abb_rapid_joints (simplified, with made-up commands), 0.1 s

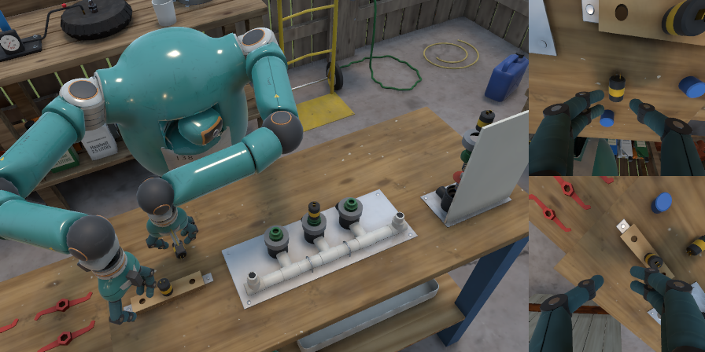R joints 95 63 -59 88 91 -99 -95, 550 -237 968, 0 0 -100, -78 62 0, 36, tips 0 -27 145, 12 26 146, -12 26 146. L joints 109 15 -73 77 -78 90 -1, 386 -136 907, -24 -3 -97, 8 -100 1, 35, tips 0 26 146, 12 -26 147, -12 -25 147. Torso joints 433. Base. Camera 1011 -71 1725, -65 19 -73, 37 93 -9
T_ROB_R: MoveAbsJ [95.5,63.2,-58.6,88.3,91.3,-99.4,-94.7], v10, fine, tool0;
T_ROB_R: g_MoveTo 36.4;
T_ROB_R: Set_thumb [0.0,-27.1,145.3];
T_ROB_R: Set_index [11.5,26.3,146.3];
T_ROB_R: Set_middle [-11.5,26.4,146.5];
T_ROB_L: MoveAbsJ [109.1,15.1,-73.0,76.6,-77.9,90.3,-1.4], v10, fine, tool0;
T_ROB_L: g_MoveTo 34.8;
T_ROB_L: Set_thumb [0.0,26.4,145.7];
T_ROB_L: Set_index [11.5,-25.6,146.9];
T_ROB_L: Set_middle [-11.5,-25.2,146.8];
Set_torso [432.9];
Set_base [0.0,0.0,0.0];

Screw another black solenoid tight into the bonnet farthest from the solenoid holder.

T_ROB_R: g_MoveTo 36.1;
T_ROB_R: Set_thumb [0.0,-27.1,145.4];
T_ROB_R: Set_index [11.5,26.0,146.2];
T_ROB_R: Set_middle [-11.5,26.6,146.8];
T_ROB_L: MoveAbsJ [108.6,14.7,-73.4,75.0,-78.4,90.2,-3.3], v80, fine, tool0;
T_ROB_L: g_MoveTo 33.0;
T_ROB_L: Set_thumb [0.0,25.9,145.7];
T_ROB_L: Set_index [11.5,-25.3,146.9];
T_ROB_L: Set_middle [-11.5,-24.2,146.8];
Set_base [0.0,0.1,0.0];
